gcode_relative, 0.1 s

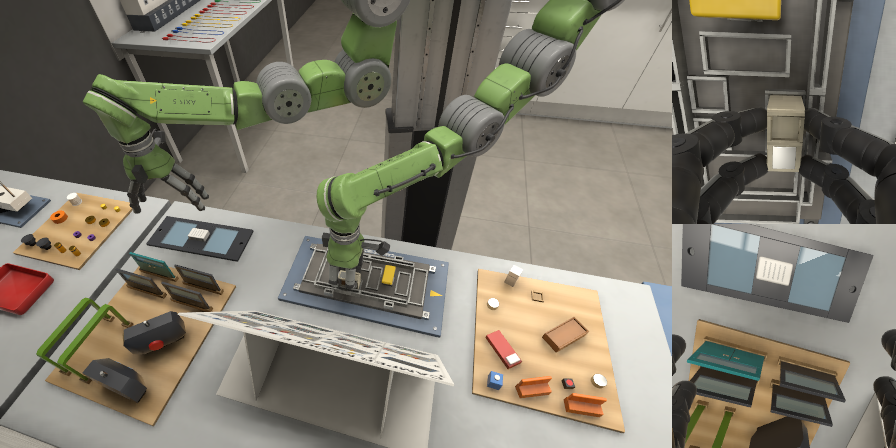R 250 -670 202, 0 0 -100, 0 100 0, 126, tips 18 -74 147, 18 74 147, -18 74 147, -18 -74 147. L 372 -271 60, -1 0 -100, 96 -26 0, 19, tips 18 18 146, 18 -17 146, -18 -17 146, -18 18 146. Base. Camera 852 -251 776, -67 -5 -74, 0 100 -6

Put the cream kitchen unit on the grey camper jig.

T2 G91 G1 X0.0 Y0.0 Z0.0 A0.0 B0.0 C0.0 S4.3
